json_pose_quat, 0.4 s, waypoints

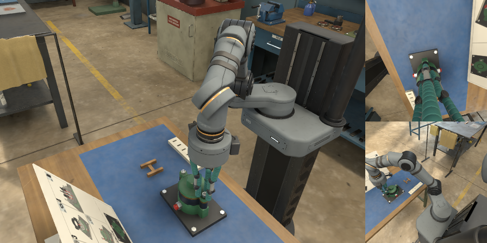R 520 175 973, 0 0 -100, 85 53 0, 19. Base. Camera 863 566 1580, -46 -67 -59, -83 55 2
{"arm": {"position": [0.520, 0.175, 0.973], "rotation": [0.001, -0.483, -0.876, 0.000], "gripper": 0.019}, "base": [0.000, 0.000, 0.000]}

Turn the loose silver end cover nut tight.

{"arm": {"position": [0.519, 0.175, 0.973], "rotation": [0.001, -0.192, -0.981, -0.001]}}
